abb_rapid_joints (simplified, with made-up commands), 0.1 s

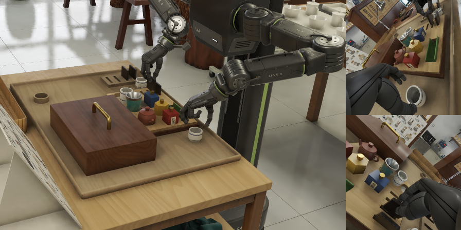R joints 118 -2 -117 120 68 -72 128, 389 71 889, 0 0 -100, 100 -1 0, 3, tips 12 31 105, 20 46 106, 5 47 105, -8 35 49, -18 35 44. L joints 75 99 -87 119 104 -45 -30, 395 378 873, 0 0 -100, -76 66 0, 52, tips 13 -7 104, 20 -71 105, 6 -71 105, -9 -34 55, -18 -33 50. Torso joints 642. Base. Camera 1219 1521 1614, -48 -75 -46, -86 50 9
T_ROB_R: MoveAbsJ [118.1,-1.8,-117.3,120.2,68.0,-72.3,128.3], v10, fine, tool0;
T_ROB_R: g_MoveTo 2.9;
T_ROB_R: Set_thumb [12.3,31.3,104.8];
T_ROB_R: Set_index [20.2,46.4,106.2];
T_ROB_R: Set_middle [5.4,47.2,105.2];
T_ROB_R: Set_ring [-8.1,34.7,48.8];
T_ROB_R: Set_little [-18.3,34.7,44.0];
T_ROB_L: MoveAbsJ [75.2,99.5,-86.9,118.7,104.4,-44.9,-30.3], v10, fine, tool0;
T_ROB_L: g_MoveTo 51.5;
T_ROB_L: Set_thumb [12.5,-7.3,104.1];
T_ROB_L: Set_index [20.0,-71.4,105.2];
T_ROB_L: Set_middle [5.6,-71.4,105.0];
T_ROB_L: Set_ring [-8.6,-33.6,55.3];
T_ROB_L: Set_little [-18.1,-32.8,50.0];
Set_torso [642.5];
Set_base [0.0,0.0,0.0];

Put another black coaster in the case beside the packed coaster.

T_ROB_R: MoveAbsJ [116.5,-1.5,-117.3,120.2,66.6,-73.3,128.5], v80, fine, tool0;
T_ROB_R: g_MoveTo 0.0;
T_ROB_R: Set_thumb [13.7,40.8,101.8];
T_ROB_R: Set_index [19.0,41.1,104.4];
T_ROB_R: Set_middle [5.1,43.5,103.4];
T_ROB_R: Set_ring [-8.2,34.8,48.8];
T_ROB_R: Set_little [-17.8,33.9,44.5];
T_ROB_L: MoveAbsJ [75.0,99.4,-87.0,118.7,104.2,-44.6,-30.3], v10, fine, tool0;
T_ROB_L: g_MoveTo 51.3;
T_ROB_L: Set_thumb [12.6,-6.6,104.0];
T_ROB_L: Set_index [19.9,-71.6,105.2];
T_ROB_L: Set_middle [5.6,-71.5,105.0];
T_ROB_L: Set_ring [-8.7,-33.6,54.4];
T_ROB_L: Set_little [-17.9,-32.8,50.1];
Set_base [0.0,0.2,0.0];
